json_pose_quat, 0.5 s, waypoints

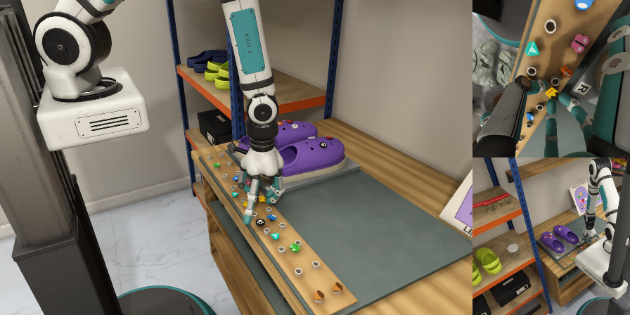R 408 -160 32, 0 0 -100, 88 -47 0, 26, tips 0 -21 147, 113 -37 129, 13 17 146, -12 17 146, -112 -36 130. Base. Camera 84 -767 541, 34 80 -49, 91 -41 -5
{"arm": {"position": [0.408, -0.160, 0.032], "rotation": [0.000, -0.857, -0.516, 0.000], "gripper": 0.026, "thumb": [0.000, -0.021, 0.147], "index": [0.113, -0.037, 0.129], "middle": [0.013, 0.017, 0.146], "ring": [-0.012, 0.017, 0.146], "little": [-0.112, -0.036, 0.130]}, "base": [0.000, 0.000, 0.000]}

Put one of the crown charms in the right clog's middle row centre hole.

{"arm": {"gripper": 0.015, "thumb": [0.000, -0.014, 0.146], "middle": [0.009, 0.013, 0.147], "ring": [-0.009, 0.012, 0.147], "little": [-0.114, -0.037, 0.129]}}
